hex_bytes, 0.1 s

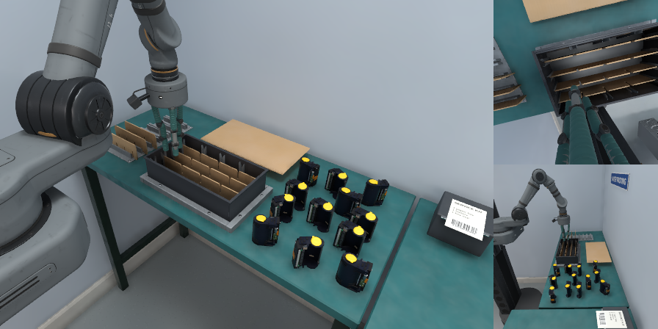R -183 496 766, 1 100 0, 100 -1 -10, 28. Base. Camera 613, 2 58 81, 100 -4 0

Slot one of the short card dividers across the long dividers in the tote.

8D173780C8077EE802C76800800800
